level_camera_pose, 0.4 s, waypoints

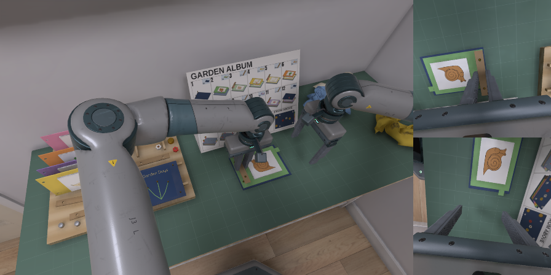R 345 639 409, 0 100 0, -32 0 95, 104. L 125 667 352, 0 100 0, -95 0 -31, 19. Base. Camera 1522, 1 82 57, 100 -1 0
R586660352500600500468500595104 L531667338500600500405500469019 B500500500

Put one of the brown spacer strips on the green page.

R587660352 L531668338500600500405500469000 B501501500
